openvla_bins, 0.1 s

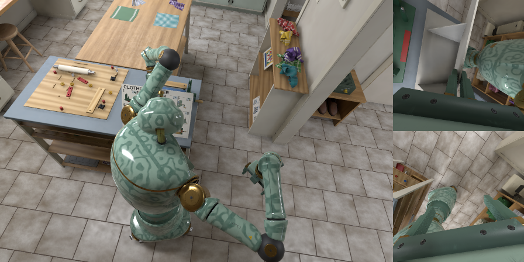R 262 234 1005, -8 54 84, 61 69 -39, 110. L -224 -225 1282, 14 89 44, -4 45 -89, 7. Base. Camera 1219, 9 -54 -84

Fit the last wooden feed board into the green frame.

128 128 128 128 128 128 255 128 128 128 128 128 128 69 128 128 128
